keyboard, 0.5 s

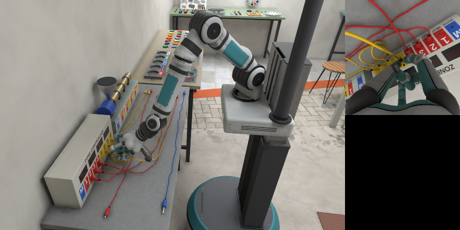R -235 779 837, -69 73 1, -73 -69 2, 38, tips 0 28 100, 12 0 144, 16 22 107, -17 21 107, -10 -3 144. Base. Camera 872, 0 56 83, 100 0 0

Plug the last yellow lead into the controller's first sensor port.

> a22 f54 w24 e5
